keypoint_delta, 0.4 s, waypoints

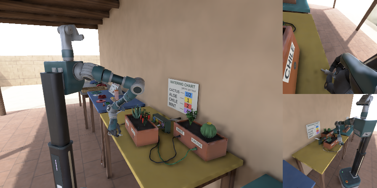R -178 587 1083, 37 93 3, -25 14 -96, 1, tips 18 34 106, 19 56 108, 7 44 63, -10 42 56, -22 42 51. Base. Camera 626, 0 23 97, 100 1 0

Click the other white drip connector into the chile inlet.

R522508467478498545492500553t502515492i504484490m500500500r500500500l501499501 B500500500
